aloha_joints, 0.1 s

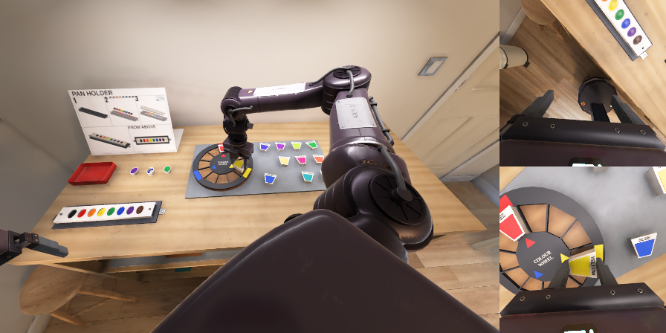R joints 99 61 -113 96 -75 3 12, 478 -348 73, 0 0 -100, -93 -37 0, 49. L joints 137 45 -131 112 -74 27 149, 455 236 227, 0 0 -100, 0 -100 0, 110. Torso joints 761. Base. Head -44 50. Camera 112 -54 618, 46 -45 -77, -69 -72 0
[2.383, 0.782, -2.281, 1.948, -1.289, 0.472, 2.603, 1.00, 1.735, 1.069, -1.966, 1.675, -1.312, 0.047, 0.218, 0.45, 0.761, 0.000, 0.000, 0.000, -0.767, 0.874]

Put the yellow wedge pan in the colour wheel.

[2.374, 0.783, -2.284, 1.950, -1.282, 0.462, 2.606, 1.00, 1.700, 1.058, -1.946, 1.654, -1.304, 0.037, 0.245, 0.33, 0.766, 0.000, 0.000, 0.000, -0.765, 0.874]
